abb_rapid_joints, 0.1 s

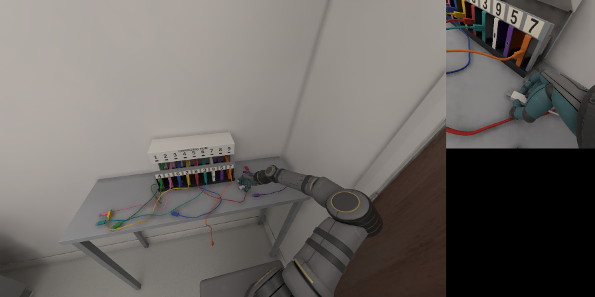R joints 73 57 61 102 -11 28 -29, 515 -65 859, -10 41 -91, 97 23 0, 6, tips 14 25 91, 15 51 93, 6 36 62. Torso joints 515. Base. Camera 25 140 1503, 79 -17 -59, -21 -98 0
MoveAbsJ [72.5,56.6,61.4,102.2,-11.2,28.4,-28.8], vmax, fine, tool0;
g_MoveTo 5.6;
Set_thumb [14.5,25.2,91.1];
Set_index [14.9,50.6,92.6];
Set_middle [5.6,36.2,62.1];
Set_torso [514.7];
Set_base [0.0,0.0,0.0];

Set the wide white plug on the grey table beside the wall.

g_MoveTo 0.0;
Set_thumb [15.5,33.1,87.1];
Set_index [16.9,42.1,87.5];
Set_middle [5.6,36.2,59.6];
Set_base [0.0,-0.1,0.0];
